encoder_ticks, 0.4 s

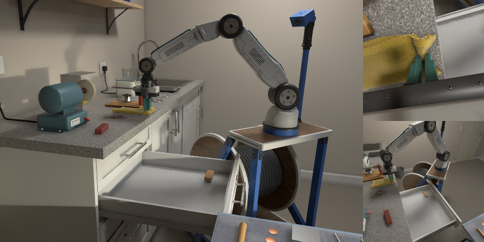R joints 121 37 85 0 58 105, -118 -610 312, 0 0 -100, 73 69 0, 8. Camera 1260 -1240 657, -83 50 -26, 51 86 2
3428,2465,3013,2047,2712,3247,8

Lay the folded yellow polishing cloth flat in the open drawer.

3431,2460,2958,2047,2773,3243,4
